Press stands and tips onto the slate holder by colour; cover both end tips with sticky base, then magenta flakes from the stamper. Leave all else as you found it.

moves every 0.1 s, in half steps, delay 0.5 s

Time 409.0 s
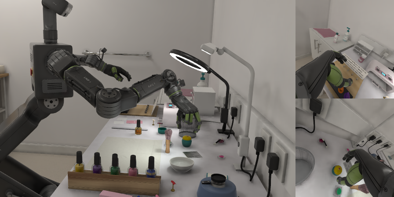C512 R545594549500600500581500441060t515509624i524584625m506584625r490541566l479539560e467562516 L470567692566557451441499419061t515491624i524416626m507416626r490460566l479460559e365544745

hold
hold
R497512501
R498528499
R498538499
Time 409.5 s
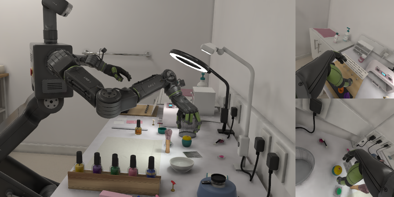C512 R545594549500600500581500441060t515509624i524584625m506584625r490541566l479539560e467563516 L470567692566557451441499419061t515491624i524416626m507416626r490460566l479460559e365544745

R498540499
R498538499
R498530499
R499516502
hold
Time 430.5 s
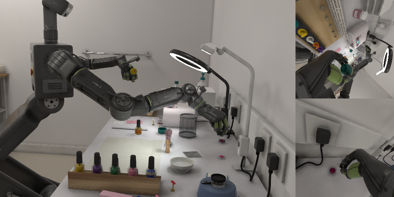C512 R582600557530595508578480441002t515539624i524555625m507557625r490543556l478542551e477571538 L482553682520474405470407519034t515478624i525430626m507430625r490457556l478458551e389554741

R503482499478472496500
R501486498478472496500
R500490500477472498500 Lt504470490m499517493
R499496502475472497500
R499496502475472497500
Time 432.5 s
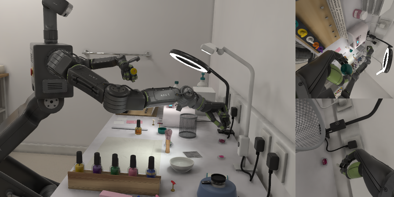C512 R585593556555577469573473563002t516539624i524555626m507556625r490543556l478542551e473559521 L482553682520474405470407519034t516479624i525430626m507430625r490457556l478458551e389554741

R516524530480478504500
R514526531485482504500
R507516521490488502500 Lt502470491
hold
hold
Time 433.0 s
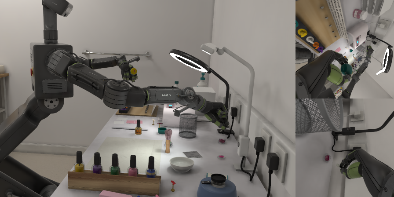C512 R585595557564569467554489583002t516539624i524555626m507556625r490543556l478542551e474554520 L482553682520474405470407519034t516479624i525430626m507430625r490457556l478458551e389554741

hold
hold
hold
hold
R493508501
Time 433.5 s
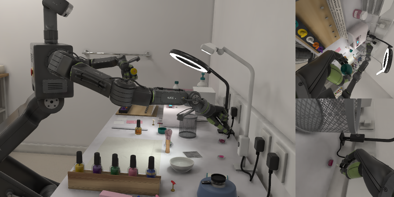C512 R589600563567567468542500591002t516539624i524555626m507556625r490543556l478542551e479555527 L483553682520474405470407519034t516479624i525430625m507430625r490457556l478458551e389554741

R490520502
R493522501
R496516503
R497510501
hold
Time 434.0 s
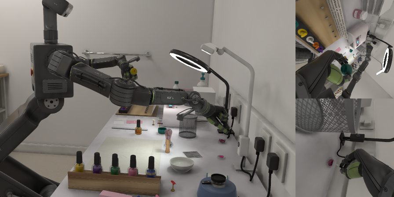C512 R589600562567567468542500591002t516539624i524555626m507556625r490543556l478542551e478555527 L483553682520474405470407519034t516479624i525430625m507430625r490457556l478458551e389554741

Lt501469490m499516494
hold
hold
R502498501
R504500502
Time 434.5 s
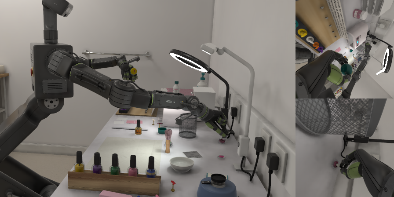C512 R588605563567567468543500590002t516539624i524555626m507556625r490543556l478542551e478557527 L483553682520474405470407519034t516479624i525430625m507430625r490457556l478458551e389554741

R506502501
R504502500
R502500501
hold
hold
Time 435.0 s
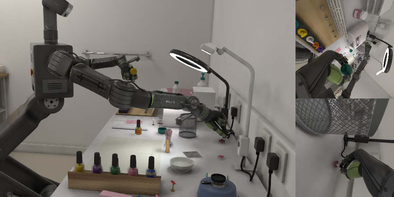C512 R588605563567567468542500591002t516539624i524555626m507556625r490543556l478542551e478557528 L482553682520474405470407519034t515479624i524430625m507430625r490457556l478458551e389554741

hold
hold
R498498499
R498496499
R497476501
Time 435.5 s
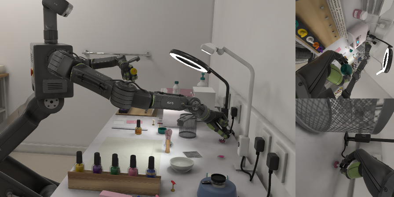C512 R589606563567567468543500591002t516539624i524555626m507556625r490543556l478542551e479557529 L483553682520474405470407519034t515479624i524430625m507430625r490457556l478458551e389554741

R496454503
R484440510501498498500
R469438523504494497500
R451436536506490496500
R440434546508488497500
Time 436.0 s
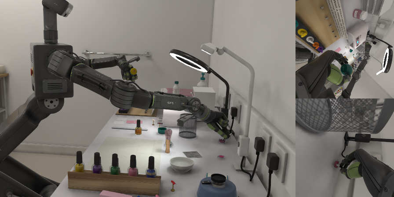C512 R589606563567567468543500591002t516539624i524555626m507556625r490543556l478542551e479557529 L482553682520474405470407519034t515479624i524430625m507430625r490457556l478458551e389554741

R434434553508488497500t503517494m499491496 Lt504469491
R433438554509488495500t503519493m498490495
R430446557512488497500t503521491i497489496m498489494
R425460562515488501500t503523490
R424476565521490503500m500491495
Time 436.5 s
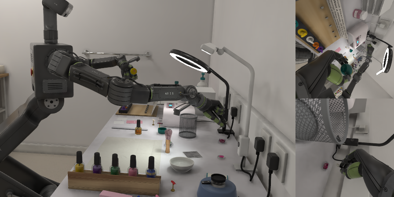C512 R584592568570566473539497592002t516539624i524555626m507556625r490543556l478542551e476553522 L482553682520474405470407519034t515479624i524430625m507430625r490457556l478458551e389554741

R423492567525490508500t503522491i497487495
R423500567527492509500t502519492i497488495m500492496e489504490
R422502569527492509500t502517494i498489496m500493497
R420502568527492509500t502515494i498490496m500494497
R420504568525492508500
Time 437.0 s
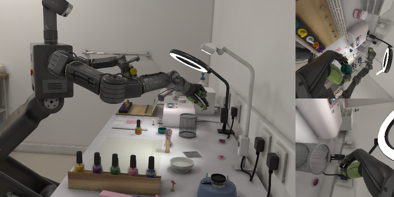C512 R568578581574566486529488595001t516539624i524555626m505555624r490543556l478542551e470549513 L482553682520474405470407519034t516479624i524430625m507430625r490457556l478458551e389554741

R422502569525492508500i497491497
R422500569527492509500
R426488569525494512500
R431474569522496515500
R435458569519498516500
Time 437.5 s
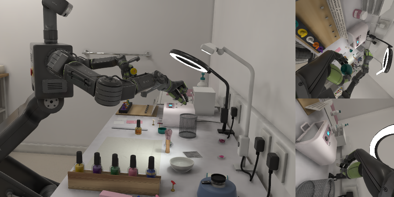C512 R545577602569572509523466591002t516539624i525555626m506556625r490543556l478542551e467552511 L482553682520474405470407519034t516479624i524430625m507430625r490457556l478458551e389554741

R439448566516500517500
R441440567515500519500
R441442567515500519500t501516494
R443442566517500520500
R443440566517500520500 Lt502469490i497515496
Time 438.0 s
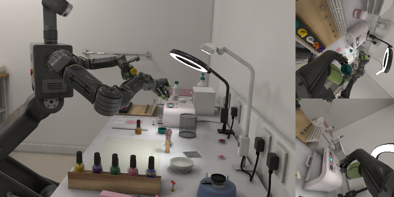C512 R525575621560574530522448583002t516539624i524555626m506556625r490543556l478542551e467561515 L482553682520474405470407519034t516479624i524430625m507430625r490457556l478458551e389554741

R442440565515498519500e535504584
R442444563515500519500e533498587
R447448563514500518500
R452456561513500515500
R466474557509500509500
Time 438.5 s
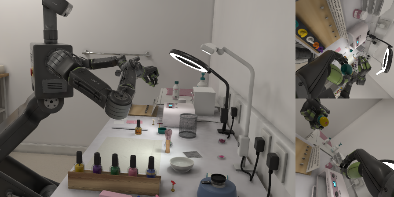C512 R509561639548578541532441574002t516539624i524555626m506556625r490543556l478542551e475568531 L482553682520474405470407519034t516479624i524430625m507430625r490457556l478458551e389554741

R479496548
R491504527
R498500508t501515495i498490496
hold
hold
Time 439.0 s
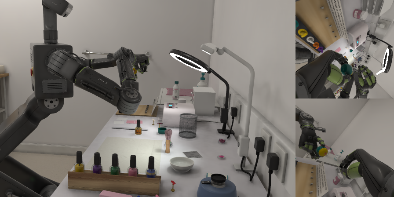C512 R496548656535578551541438567002t515539624i524555626m506556625r490543556l478542551e483568554 L482553682520474405470407519034t516479624i524430625m507430625r490457556l478458551e389554741

hold
hold
hold
hold
hold
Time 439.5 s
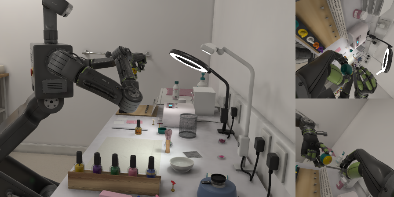C512 R492547665533578553543437565002t515538624i524555626m506556625r490543556l478542551e484569562 L482553682520474405470407519034t516479624i524430625m507430625r490457556l478458551e389554741

R500500496
hold
hold
hold
R492504516499508497500
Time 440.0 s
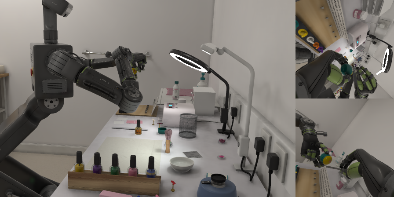C512 R492547664533578553542437565002t515538625i524554626m506556625r490543556l478542551e484569562 L482553682520474405470407519034t516479624i524430625m507430625r490457556l478458551e389554741

R486508533497516496500
R485506535499516497500t502518493
R490504526499510497500t501516494i498492497m500495498
R495502511
Rt502516494
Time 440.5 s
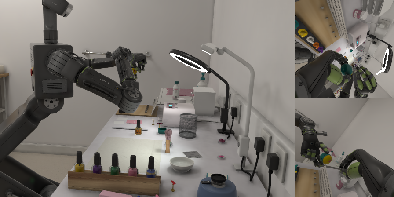C512 R492547664533578553542437565002t515538625i524554626m506556625r490543556l478542551e484569562 L482553682520474405470407519034t516479624i524430625m507430625r490457556l478458551e389554741

R498500490
R497504488m499493497
R495506493 Lt501469490i498515496
R491508500
hold
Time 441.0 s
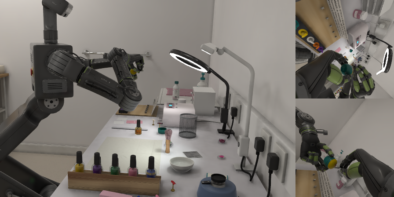C512 R490549671540578548547437562002t514539624i524554626m506557625r490543556l478542551e483570573 L482553682520474405470407519034t516479624i524430625m507430625r490457556l478458551e389554741

hold
R499500493
R497502488
R495506493
R493508501
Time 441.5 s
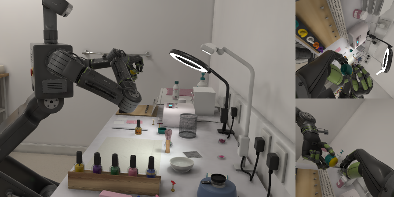C512 R489551670540578548547437562002t514539624i523554626m506557625r490543556l478542551e482572572 L482553682520474405470407519034t515479624i524430625m507430625r490457556l478458551e389554741

hold
hold
R498494495
R496492489
R494494495
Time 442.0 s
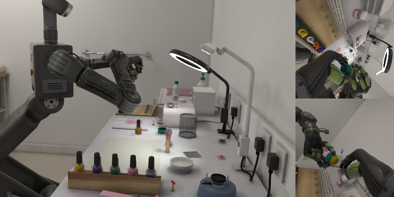C512 R489552669540578549547437562002t514539624i523554626m506557625r490543556l478542551e482573571 L482553682520474405470407519034t514479624i524430625m507430625r490457556l478458551e389554741

R492496503
hold
hold
R501494494
R504490491
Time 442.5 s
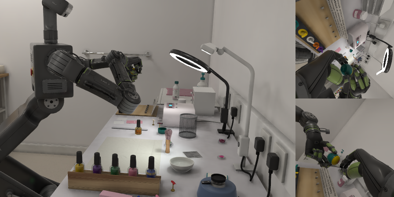C512 R488552669540578548547437562002t514539624i523554626m506557625r490543556l478542551e481573571 L482553682520474405470407519034t514479624i524430625m507430625r490457556l478458551e389554741

R504490497
R502492505 Lt504469490i498514496m498516494
hold
R500496500t504515494
R503492495
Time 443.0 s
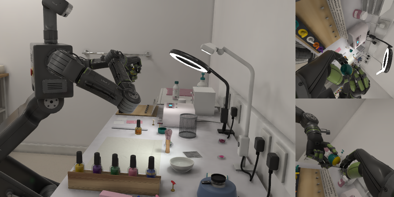C512 R487552670540578548547437562002t514539624i523554626m506557625r490543556l478542551e481573572 L482553682520474405470407519034t514479624i524430625m507430625r490457556l478458551e389554741

R505488494
R504488500
R500490504
R497492505
Rt502515495 Lt501469490i499515496
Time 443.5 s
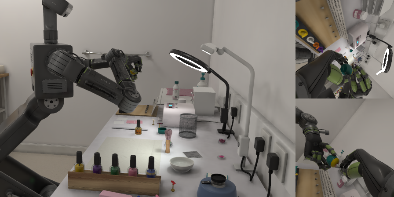C512 R488551670540578548547437562002t514539624i523554626m506557625r490543556l478542551e482572573 L482553682520474405470407519034t515479624i524430625m505430625r490457556l478458551e389554741

R499498493
R502498487e503496484
R509494478502494501500
R514492471503488504500
R516494468503486504500
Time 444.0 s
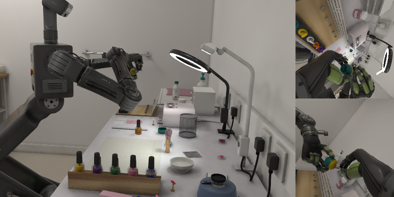C512 R489548671540578548547437562002t515538624i523554626m506556625r490543556l478542551e483570574 L482553682520474405470407519034t516478624i524429625m505430625r490457556l478458551e389554741

R515494469503488504500
R507494481
R502496492500498500500
hold
hold
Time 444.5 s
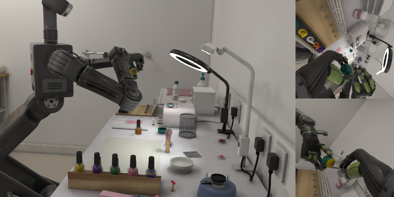C512 R490548668537578551545437563002t515538624i523554626m506556625r490543556l478542551e483570568 L482553682520474405470407519034t514478624i525430625m505430625r490457556l478458551e389553741

hold
hold
hold
R503496475 L496500507513506495500
R514496449499500497500 L496504518527512491500
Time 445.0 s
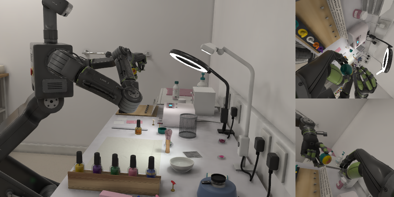C512 R492547664533578553543437565002t515538624i523554626m506556625r490543556l478542551e483569562 L482553682520474405470407519034t514478624i525430625m505430625r490457556l478458551e389553741

R531516433493500492500 L497506521533514487500
R546540429487498485500 L495508520535514488500
R554552431485498481500 L495508520535514488500
R556554431485500481500 L495506520533514487500
R556554431483502480500 L495506520533514487500
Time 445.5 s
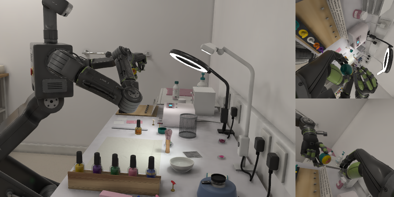C512 R492547662533578553543437565002t515538624i523554626m506556625r490543556l478542551e483569560 L482554683518477404469406516034t514478624i525430625m505430625r490457556l478458551e389553741

R556556431484500479500 L495506520533514487500
R556556431485500480500 L495506520532514489500
R554554431485500481500 L493508519532512489500
R556552431483500480500 L493506519533512487500
R557550432483500480500t501515495m500493496 L493506519533514487500
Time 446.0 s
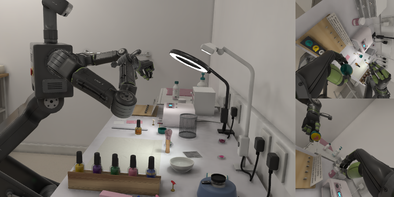C512 R505557644543578545534440572002t515538624i523554626m506556625r490543556l478542551e478568537 L481558689504506400458409493034t514478624i525430625m505430625r490457556l478458551e392548741

R562538432481502484500 L493506519533514487500
R567524430478504487500 L493508519533514487500e494480504
R572506430477506489500 L493508519533514487500
R574496431476508490500 L493506519532512489500
R575492432473508491500 L492508516532512489500
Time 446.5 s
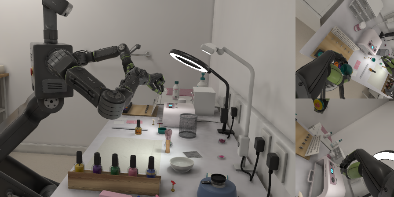C512 R519571627556575534525445580002t515538624i523554626m506556625r490543556l478542551e468564518 L479561694496533406448419474034t514478624i525430625m505430625r490457556l478458551e393543741

R576492430472508493500 L492508516533514487500
R575492432475508492500 L491508518533514487500
R575494434475508492500 L491506518533514487500
R575498434473508491500m499494497 L492508516532514489500
R575504434473508491500 L492510516532512489500
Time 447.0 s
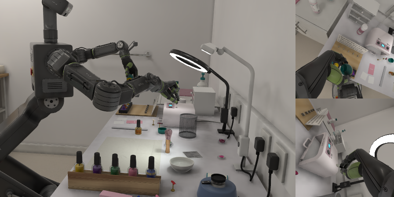C512 R538578608567572518521459589002t515538624i523554626m506556625r490543556l478542551e466555511 L478564700490561421434436460034t514478624i525430625m505430625r490457556l478458551e392539742

R572520435478510496500t502517494i498490496m499493497e518494518 L492510516533512487500
R570536439485512499500t503520492i498489495m500492496 L491508518533514487500
R567548444490514502500t503522492i498488495m500491496 L489508517533514487500
R566558447491514505500t503522491 L490510515533514487500
R563560448491514505500m499490495 L491514514532514489500t503469490i497515496m501516494
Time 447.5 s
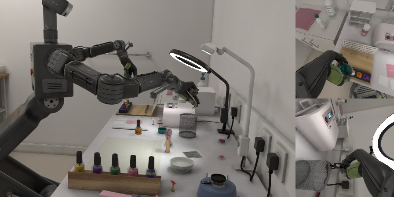C512 R561577587573569493526482595002t514538624i523554626m506556625r490543556l478542551e469549513 L476568706490584447422460452034t514478624i525430625m505430625r490457556l478458551e390537743

R559558453492512503500 L492516512530512488500
R540552468495508502500 L492524512522510491500e483502503
R520542483496506500500 L493534510514506494500
R505524494t503518493i497491496m500492496 L495542506
Rt503515495i497492497m500493497 L495544502
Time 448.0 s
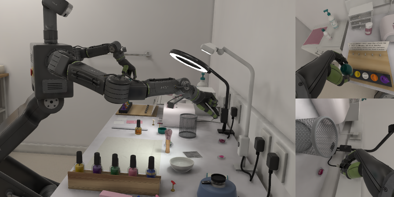C512 R580588571570567476536495593001t514539624i525554625m506556625r490543556l478542551e475551520 L474572711496597476413485454034t514478624i525430625m505430625r490457556l478458551e385537744

L497526501500500500500
hold
hold
hold
hold
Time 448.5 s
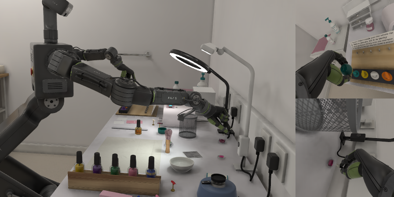C512 R590601563567567468543501590001t514539624i525554625m506556625r490543556l478542551e479555529 L474581715502600494409499459034t514479624i524430625m507430625r490457556l478458551e382539744

hold
hold
hold
hold
R496496503
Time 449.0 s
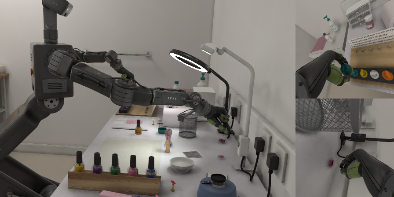C512 R590601563567567468543501590002t515538625i524554626m506556625r490543556l478542551e479555529 L473584715502600494409499459034t514479624i524430625m507430625r490457556l478458551e381541744

hold
hold
hold
R498506499 L499516502
R498516499 L501532503
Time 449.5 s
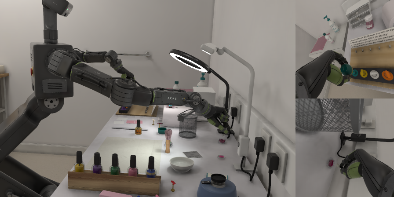C512 R590601563567567468543501590002t515538625i524554626m506556625r490543556l478542551e479555529 L473584715502600494409499459034t514479624i524430625m507430625r490457556l478458551e381541744

R497518501 L499534502
R498512499 L500524500
R498510499 L497518501
R497510501 L497514501
hold
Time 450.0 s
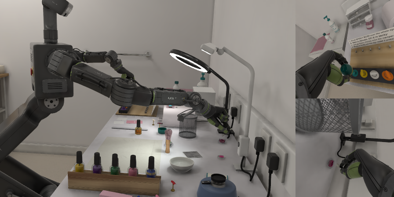C512 R590601563567567468543500590002t515538625i524554626m506556625r490543556l478542551e479555529 L474585715502600494409499459034t514479624i524430625m507430625r490457556l478458551e381541744

R497498501
R500482500
R500468500 L498500499
R497462501 L497486501t504469490
R497466501 L497468501
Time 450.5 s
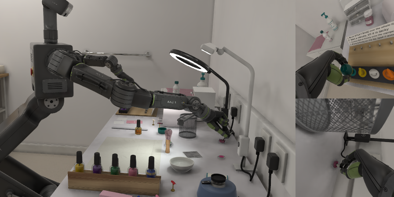C512 R590606563567567468543500590002t515538625i524554626m506556625r490543556l478542551e479557530 L474592715502600494409499459034t514479624i524430625m507430625r490457556l478458551e381544744

R498476499 L499452502
L497448501
L498452499
L497462501e507480499
L499478502
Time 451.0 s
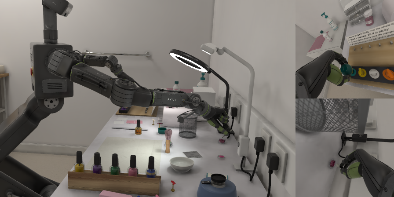C512 R590601563567567468543501590002t515538625i524554626m506556625r490543556l478542551e479555529 L474591715502600494409499459034t515479624i524430625m507430625r490457556l478458551e381544744

L499490502
hold
R497496501
hold
hold
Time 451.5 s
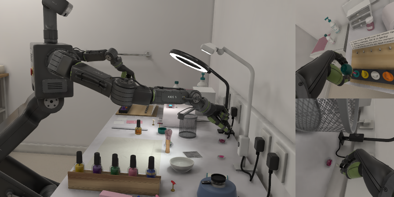C512 R590599563567567468543501590002t515538625i524554626m506556625r490543556l478542551e479554528 L474581715502600494409499459034t516479624i524430625m507430625r490457556l478458551e382539744

hold
L498518499
L498538499
L496550498
L498546499
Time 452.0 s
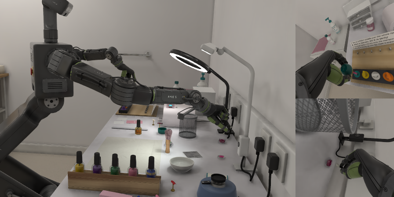C512 R590599563567567468543501590002t515538625i524554626m506556625r490543556l478542551e479554528 L474579716502600494409499459034t516479624i524430625m507430625r490457556l478458551e382539744

L498536499
L498524499
L497516501
L497514501
hold
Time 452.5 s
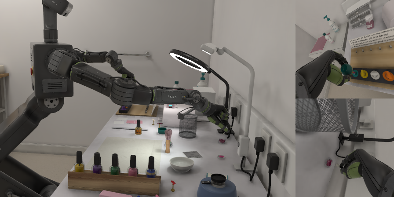C512 R590599563567567468543501590002t515538625i524554626m506556625r490543556l478542551e479554528 L474586715502600494409499459034t516479624i524430625m507430625r490457556l478458551e382541744

L497508501t502469490
hold
hold
hold
L496490500
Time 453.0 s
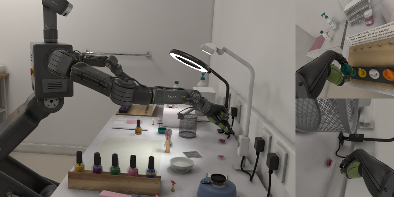C512 R590598563567567468543500590002t515538625i524554626m506556625r490543556l478542551e479554528 L474592715502600494409500459034t516479624i524430625m507430625r490457556l478458551e381544744

L497470501
L499450502
L497440501
L497444501
L497458501e504476502
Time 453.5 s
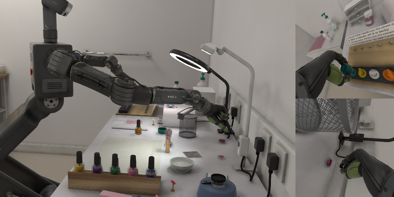C512 R590599563567567468543500590002t515538625i524554626m506556625r490543556l478542551e479554528 L474592715502600494409500459034t515479624i524430625m507430625r490457556l478458551e381544744

L497478501e504484500
L497490501
hold
hold
hold
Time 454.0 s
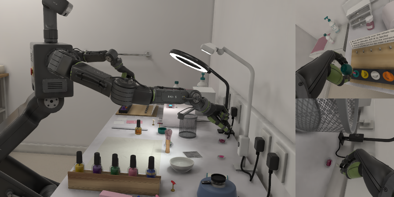C512 R590599563567567468543500590002t515538625i524554626m506556625r490543556l478542551e479554528 L474581715502600494409499459034t515479624i524430625m507430625r490457556l478458551e382540744

hold
Lt501469490
hold
hold
R486480511503496499500 L501492494488494505500
